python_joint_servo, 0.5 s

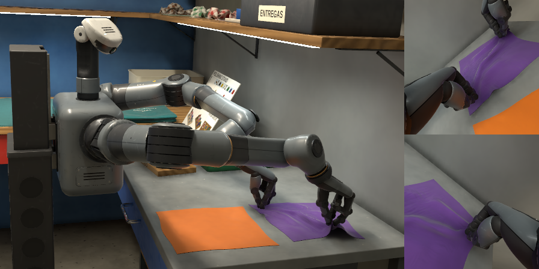R joints 57 100 -64 108 80 -46 36, 600 -437 37, 0 1 -100, 100 -5 0, 0, tips 14 40 122, 23 46 123, 6 54 122, -14 43 56. L joints 108 6 -84 66 -109 75 -96, 496 -249 16, 0 0 -100, -100 6 0, 0, tips 13 -46 122, 23 -47 124, 6 -54 124, -14 -43 56. Torso joints 458. Base. Camera -149 -1466 549, 34 91 -24, 94 -34 5
right.servo_j([1.001, 1.745, -1.111, 1.885, 1.390, -0.802, 0.620])
right.gripper.move(0.000)
right.move_thumb(0.014, 0.040, 0.122)
right.move_index(0.023, 0.046, 0.123)
right.move_middle(0.006, 0.054, 0.122)
right.move_ring(-0.014, 0.043, 0.056)
left.servo_j([1.878, 0.100, -1.464, 1.155, -1.909, 1.316, -1.674])
left.gripper.move(0.000)
left.move_thumb(0.013, -0.046, 0.122)
left.move_index(0.023, -0.047, 0.124)
left.move_middle(0.006, -0.054, 0.124)
left.move_ring(-0.014, -0.043, 0.056)
torso.move(0.458)
base.move(0.000, 0.000, 0.000)

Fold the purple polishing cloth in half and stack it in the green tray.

right.move_thumb(0.020, 0.066, 0.109)
right.move_index(0.022, 0.031, 0.116)
right.move_middle(0.006, 0.047, 0.118)
right.move_ring(-0.013, 0.043, 0.056)
left.servo_j([1.895, 0.101, -1.443, 1.120, -1.886, 1.326, -1.716])
left.gripper.move(0.048)
left.move_thumb(0.015, -0.013, 0.124)
left.move_index(0.027, -0.083, 0.125)
left.move_middle(0.006, -0.081, 0.125)
left.move_ring(-0.014, -0.041, 0.064)
